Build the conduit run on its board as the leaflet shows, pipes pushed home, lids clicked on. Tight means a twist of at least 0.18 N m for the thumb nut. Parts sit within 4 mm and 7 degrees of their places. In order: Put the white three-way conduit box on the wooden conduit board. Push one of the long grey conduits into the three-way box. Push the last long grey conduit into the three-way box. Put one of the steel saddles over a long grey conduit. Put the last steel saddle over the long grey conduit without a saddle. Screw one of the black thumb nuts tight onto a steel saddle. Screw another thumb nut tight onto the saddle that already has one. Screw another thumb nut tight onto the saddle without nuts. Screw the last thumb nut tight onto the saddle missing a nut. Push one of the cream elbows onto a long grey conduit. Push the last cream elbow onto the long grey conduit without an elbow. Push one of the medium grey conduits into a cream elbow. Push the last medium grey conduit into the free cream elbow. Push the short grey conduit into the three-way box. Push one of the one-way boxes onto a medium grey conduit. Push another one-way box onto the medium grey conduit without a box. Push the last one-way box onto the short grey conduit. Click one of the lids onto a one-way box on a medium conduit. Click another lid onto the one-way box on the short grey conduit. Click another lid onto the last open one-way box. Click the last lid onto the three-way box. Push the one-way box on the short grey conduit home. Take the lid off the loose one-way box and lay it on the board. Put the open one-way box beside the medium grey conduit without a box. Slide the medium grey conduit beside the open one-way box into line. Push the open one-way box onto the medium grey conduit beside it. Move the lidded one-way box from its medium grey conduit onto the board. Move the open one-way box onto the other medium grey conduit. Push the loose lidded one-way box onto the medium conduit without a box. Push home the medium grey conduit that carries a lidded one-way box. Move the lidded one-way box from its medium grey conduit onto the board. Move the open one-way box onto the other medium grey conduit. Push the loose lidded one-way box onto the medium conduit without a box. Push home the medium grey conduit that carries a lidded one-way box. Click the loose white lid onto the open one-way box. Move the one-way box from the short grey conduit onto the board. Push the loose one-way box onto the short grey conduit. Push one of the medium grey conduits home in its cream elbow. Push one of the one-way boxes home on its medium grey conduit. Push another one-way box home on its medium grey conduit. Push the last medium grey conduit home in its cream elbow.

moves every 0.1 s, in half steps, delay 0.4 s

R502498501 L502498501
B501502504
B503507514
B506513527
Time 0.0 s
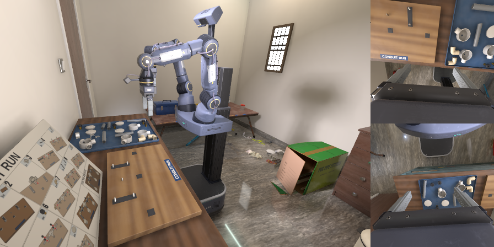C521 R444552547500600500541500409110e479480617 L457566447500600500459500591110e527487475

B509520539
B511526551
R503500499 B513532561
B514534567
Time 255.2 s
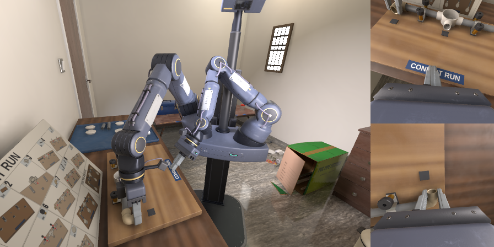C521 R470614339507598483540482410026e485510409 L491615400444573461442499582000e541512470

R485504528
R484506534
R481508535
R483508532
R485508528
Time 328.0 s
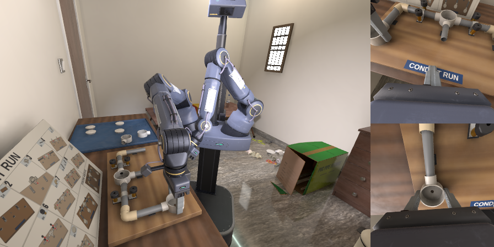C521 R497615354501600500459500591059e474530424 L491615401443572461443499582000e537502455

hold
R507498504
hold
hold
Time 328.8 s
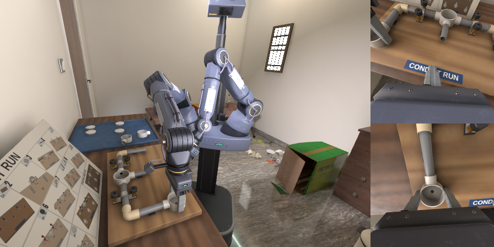C521 R498615355499600500460500592059e474529424 L491615401443572461443499582000e538502456

hold
hold
R500498500
hold
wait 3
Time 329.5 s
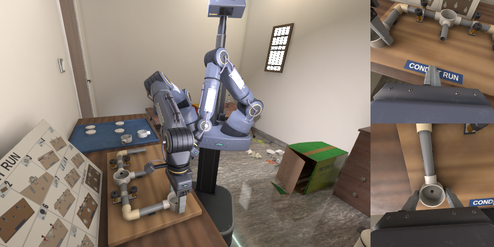C521 R498615355499600500460500592067e474529424 L491615401443572461443499582000e538502456

hold
R502470501
R501442503500500500506
R497434510500506500500
R488442526500516500500
R474462552500534500500
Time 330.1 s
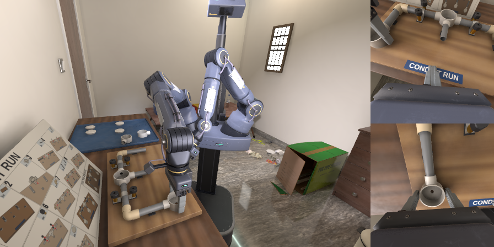C521 R498614355499600500460499592067e474528425 L491615401443572461443499582000e538502456

R459486576500552500500
R449496590500562500500e450440564
R443496592500562500500
R441496591500564500500
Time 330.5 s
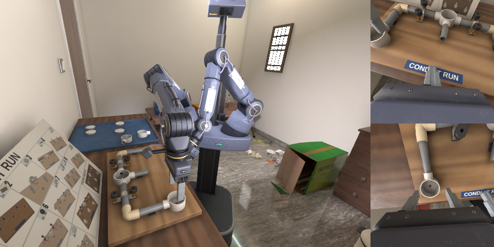C521 R496601359499600500468500595073e471518431 L491615401443572461443499582000e537502456

R441496593503564499500
R441498588503562499500
R439496587500564500500
R441496588500564500500
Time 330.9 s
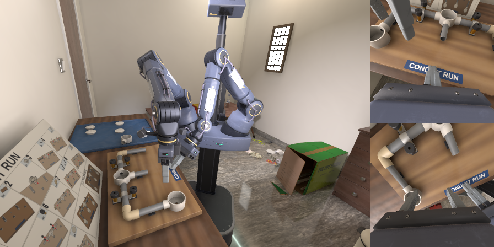C521 R485600379499600499513501599073e462504447 L491615401443572461443499582000e537502455

R441496588502562501500
R440496590502564501500
R440496590500564500500
R439496592500564500500
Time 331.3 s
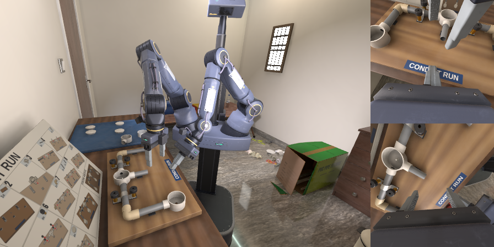C521 R470599401500600499563501578073e458495463 L491615401443572461443499582000e537502455

R441496591501564498500
R445496593503566499500
R447496594502566501500
R450496596502566501500
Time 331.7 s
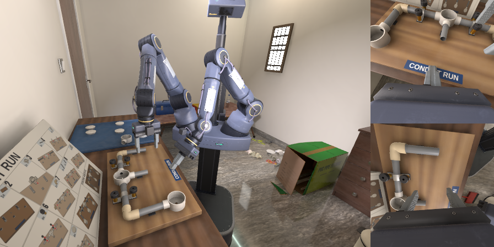C521 R459599418500600499589500546073e458488479 L491615401443572461443499582000e537502455

R454496598500564500500
R460496599500564500500
R463496603502566501500
R469496604502566501500
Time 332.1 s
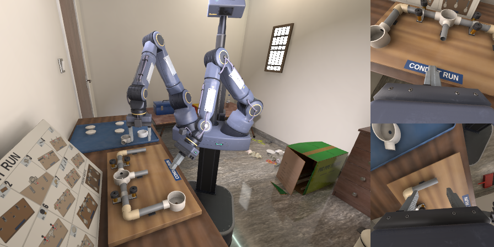C521 R446598441500600500600500491073e461484493 L491615401443572461443500582000e537502455

R478498604502564501500
R486496606502564501500
R491496604502562501500
R501504591500552500500
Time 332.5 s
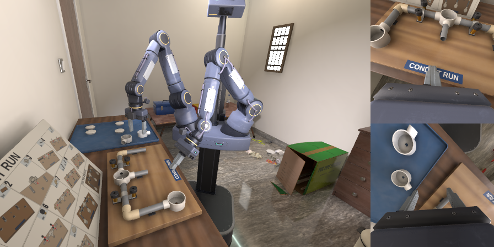C521 R438598461500600500587500450073e468481506 L491615401443572461443500582000e537502455

R506514574500542500500
R503534545502524501500
R502552522502510501500
R503544504502502501500
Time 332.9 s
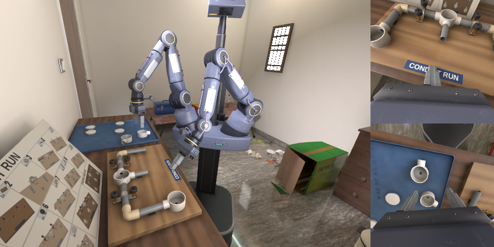C521 R436597484500600499554499416073e478480515 L491615401443572461443500582000e537502455

R503528499
R501514498
R500508500500500500500
hold
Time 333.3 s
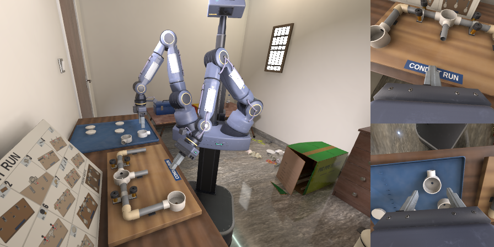C521 R437607492500600500540500408073e472480510 L491615401443572461443500582000e537502455

R503500499
hold
hold
hold
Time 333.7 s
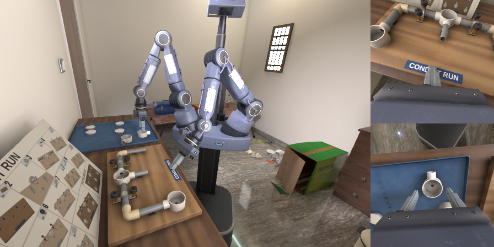C521 R436609492500600500540500408073e469481507 L491615401443572461443500582000e537502455

hold
R503518499
R503536499
R503540499
R503534499
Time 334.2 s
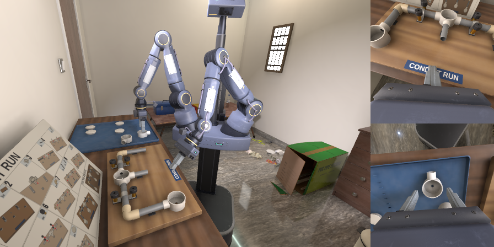C521 R437609492500600500540500408073e469481507 L491615401443572461443500582000e537502455

R503522499
R503512499
R503506499
hold
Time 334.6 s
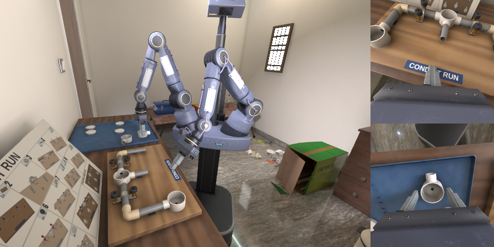C521 R437617492500600500540500408073e460484500 L491615401443572461443500582000e537502455

hold
R501498498500500500460
R501500498500500500460
R503500499500500500460
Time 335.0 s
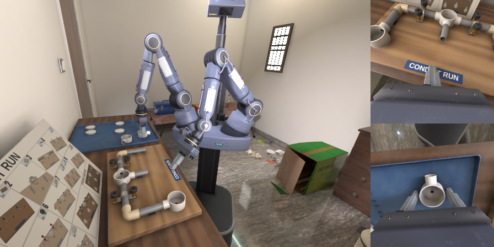C521 R437619492500600500540500408073e458485498 L491615401443572461443500582000e537502455

hold
R502498501500500500460
R500498500500500500490
R501498498500500500490
R503498499500500500490
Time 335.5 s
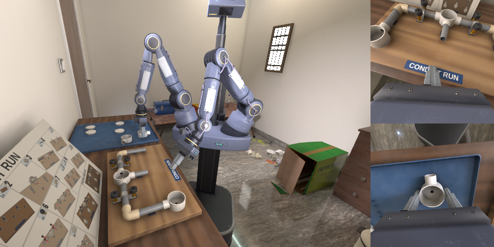C521 R437619492500600500540500408059e458485498 L491615401443572461443500582000e537502455

hold
hold
hold
hold
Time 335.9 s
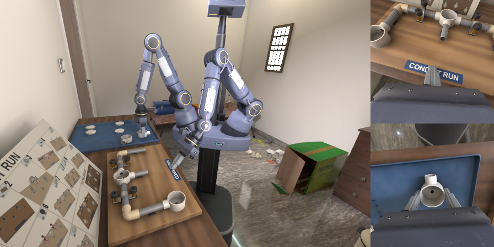C521 R437619492500600500540500408059e458485498 L491615401443572461443500582000e537502455

hold
R501468498
R502436496
R502416496500496500500
R499414493502490501500
R496440482502474501500
R495472472500458500500
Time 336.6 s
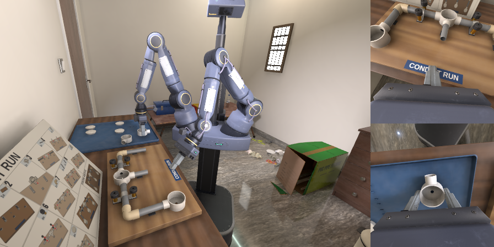C521 R437612492500600500540500408059e466482504 L491615401443572461443499582000e537502455

R496492461501444498500
R498496453500434500500
R504498454500430500500
R509498455500428500500
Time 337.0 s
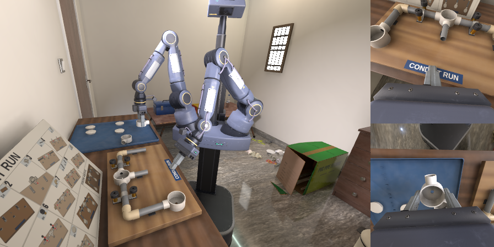C521 R436599487500600500561500421059e477480515 L491615401443572461443500582000e537502455

R513498455500428500500
R517496457498430499500
R520496459498430499500
R524498461500430500500
